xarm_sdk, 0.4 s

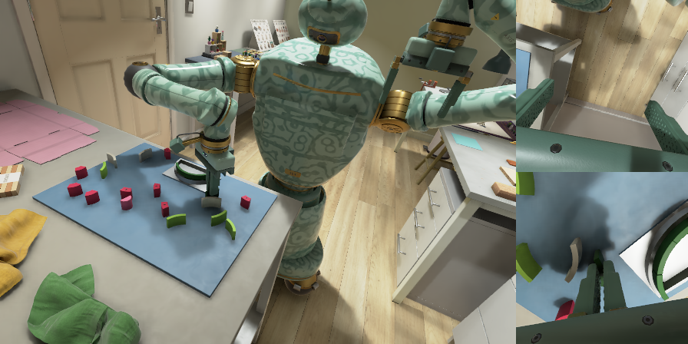R 498 -155 800, 0 0 -100, -56 -83 0, 6. L 344 226 1077, 0 0 -100, 0 100 0, 110. Base. Camera 977 78 1218, -81 -21 -55, -34 93 15
right.set_servo_cartesian([498.3, -155.3, 799.5, -179.8, 0.1, -34.1])
right.set_gripper_position(47)
left.set_servo_cartesian([344.2, 226.5, 1076.6, -180.0, -0.1, -179.9])
left.set_gripper_position(850)
base.move(0.0, 0.0, 0.0)

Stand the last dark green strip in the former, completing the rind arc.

right.set_servo_cartesian([494.1, -162.1, 828.1, -179.9, 0.1, -32.1])
right.set_gripper_position(28)
left.set_servo_cartesian([344.1, 226.6, 1076.7, -180.0, -0.1, -179.9])
base.move(0.0, 0.1, 0.0)
